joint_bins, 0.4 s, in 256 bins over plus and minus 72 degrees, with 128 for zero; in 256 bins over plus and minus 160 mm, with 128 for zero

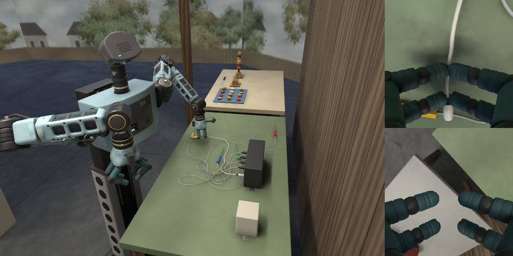R joints -17 114 37 119 -61 94 156, 371 -297 315, 0 -1 -100, 41 91 -1, 18, tips 19 -17 109, 19 17 109, -19 17 109, -19 -17 109. L joints 67 136 -117 134 -114 45 -49, 132 475 11, 5 4 -100, 59 -81 0, 0, tips 19 6 109, 19 -7 110, -19 -9 108, -19 8 108. Torso joints 746. Base. Camera 935 -743 853, -52 72 -47, 83 56 -5

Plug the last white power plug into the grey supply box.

128 128 128 128 128 128 128 41 128 128 128 128 128 128 128 128 128 128 128 128 126 123 164 131 153 152 156 0 128 128 128 128 128 128 128 128 128 128 128 128 128 128 128 128
